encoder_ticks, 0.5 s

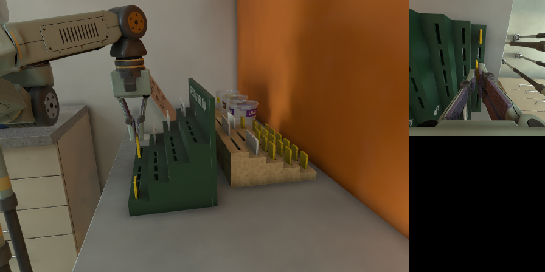R joints 115 105 -61 133 -59 99 132, 443 -205 156, 0 0 -100, -95 30 0, 4. Torso joints 617. Base. Camera 268 -890 359, 44 85 -30, 88 -47 -4
3355,3247,1350,3559,1380,3175,3547,4,617,0,0,2048

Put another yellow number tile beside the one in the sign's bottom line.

3403,3201,1288,3600,1305,3153,3527,0,617,0,0,2048
